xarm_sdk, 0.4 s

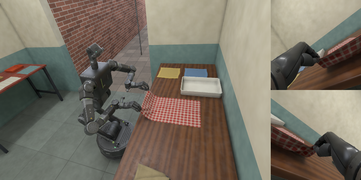R 455 -146 102, 79 0 -61, 61 0 79, 0, tips 17 51 120, 17 60 126, 4 52 123, -12 50 122, -28 53 109. L 455 142 102, 79 0 -61, -61 0 -79, 0, tips 14 -43 125, 22 -50 126, 3 -49 126, -13 -47 122, -27 -49 110. Base. Camera 825 -1017 986, -33 75 -58, 94 31 -13
right.set_servo_cartesian([455.4, -145.9, 102.3, 127.7, -0.2, 90.0])
right.set_gripper_position(0)
right.move_thumb(17.4, 51.4, 119.7)
right.move_index(16.7, 59.9, 126.1)
right.move_middle(3.9, 51.5, 122.8)
right.move_ring(-12.4, 50.5, 121.9)
right.move_little(-27.5, 52.6, 109.3)
left.set_servo_cartesian([455.4, 141.9, 102.4, -127.4, 0.0, -89.9])
left.set_gripper_position(0)
left.move_thumb(14.2, -42.7, 124.5)
left.move_index(21.9, -50.4, 125.7)
left.move_middle(3.4, -48.7, 125.7)
left.move_ring(-13.0, -47.1, 121.8)
left.move_little(-27.2, -49.3, 109.5)
base.move(0.0, 0.0, 0.0)

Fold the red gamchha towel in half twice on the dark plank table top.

right.set_servo_cartesian([480.4, -145.1, 139.0, 137.5, 0.2, 90.0])
right.move_thumb(19.4, 70.9, 108.1)
right.move_index(19.6, 37.7, 116.8)
right.move_middle(5.0, 47.3, 120.5)
right.move_ring(-12.4, 51.3, 121.9)
left.set_servo_cartesian([480.0, 141.9, 138.9, -137.4, 0.0, -90.0])
left.move_thumb(19.3, -77.9, 104.9)
left.move_index(18.3, -28.9, 115.5)
left.move_middle(4.9, -38.9, 120.2)
left.move_ring(-13.0, -47.0, 121.8)
left.move_little(-27.5, -50.1, 109.5)
base.move(0.1, 0.1, 0.0)
